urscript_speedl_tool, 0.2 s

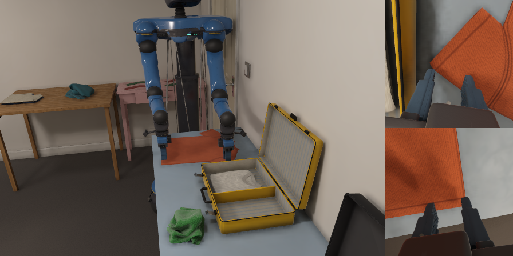R -182 786 1449, 0 100 0, 9 0 -100, 35. L 151 786 1390, 0 100 0, -9 0 100, 39. Base. Camera 831, -1 40 92, 100 4 0

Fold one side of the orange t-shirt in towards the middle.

speedl(in_tool([-0.004, 0.001, 0.051, 0.00, 0.00, 0.00]), a=5) # right
rq_move(160) # right
speedl(in_tool([0.002, 0.003, 0.050, 0.00, 0.00, 0.00]), a=5) # left
rq_move(149) # left
set_base([0.000, 0.000, 0.00])
